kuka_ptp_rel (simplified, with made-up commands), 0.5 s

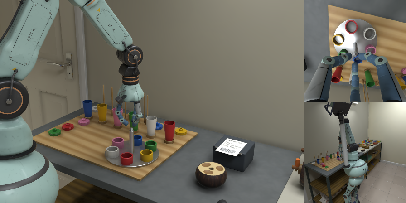R joints 26 19 120 4 36 -100, 373 -177 147, 1 0 -100, 33 95 1, 20, tips 0 -18 146, 16 9 146, -16 9 147. Torso joints 317. Base. Camera -617 -914 683, 79 51 -35, 55 -84 1

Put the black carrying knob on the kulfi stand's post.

PTP_REL {A1 -0.06, A2 0.05, A3 -0.09, A4 -0.09, A5 0.07, A6 59.15}
GRIP(20.0)
